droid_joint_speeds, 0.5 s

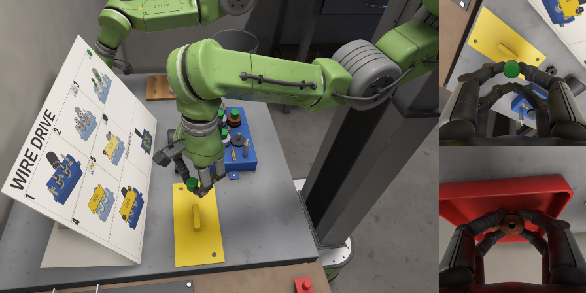R joints -5 44 -4 45 158 65 81, 759 -159 28, 50 -2 -87, 5 100 0, 18, tips 20 -17 145, 18 17 145, -18 18 146, -18 -20 146. L joints 12 -26 82 52 128 137 -119, 462 278 126, 0 1 -100, 56 -83 0, 12, tips 18 12 145, 18 -16 146, -18 -5 143, -18 5 143. Torso joints 811. Base. Camera 498 650 635, -13 -66 -74, -99 13 6

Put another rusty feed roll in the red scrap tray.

[0.00, 0.00, 0.00, 0.00, 0.00, 0.00, 0.00, 0.73, 0.000, 0.002, -0.001, 0.000, -0.006, -0.002, 0.000, -0.007, -0.002, 0.000, 0.009, -0.002, 0.00, 0.00, 0.00, 0.00, 0.00, 0.00, 0.00, 1.00, 0.000, 0.000, 0.000, 0.000, 0.000, 0.000, 0.000, 0.000, 0.000, 0.000, 0.000, 0.000, 0.000, 0.000, 0.000, 0.000]
